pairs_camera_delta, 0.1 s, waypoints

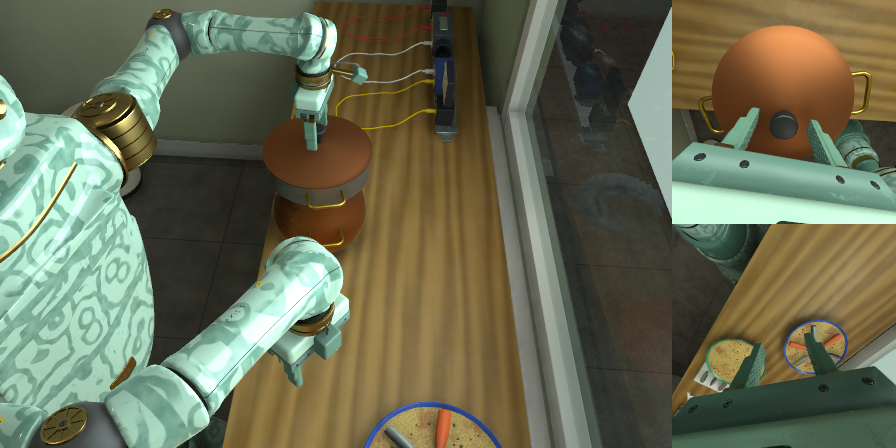R -35 197 849, 1 66 75, 67 -56 48, 55. L -38 -186 1197, 2 67 75, -24 73 -64, 68. Base. Camera 1068, 0 -66 -75

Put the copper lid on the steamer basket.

R: position x=+1 y=+1 z=+0 rotation rx=+0.0 ry=-0.1 rz=+0.1 | L: position x=-10 y=-26 z=-29 rotation rx=+0.5 ry=-0.1 rz=+0.4 | base forward=+0 left=+0 turn_left=+0.0
